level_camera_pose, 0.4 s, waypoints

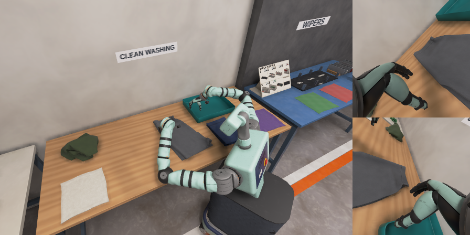R 140 890 1142, -1 100 0, -95 -1 32, 70, tips 12 -2 105, 18 80 106, 3 80 105. L -102 901 865, 0 100 0, 50 0 -87, 68, tips 13 0 105, 18 -80 106, 3 -80 105. Base. Camera 1064, -1 65 76, 100 2 0
R535722535499600500405499532070t500500500i500500500m500500500 L475725466500600500550500413068t500500500i500500500m500500500 B500500500

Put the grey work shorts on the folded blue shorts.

R532732529499600500415500553061t500508500i500496500m500497500 L476734473500600500550500414061t500495500i500505500m500503500
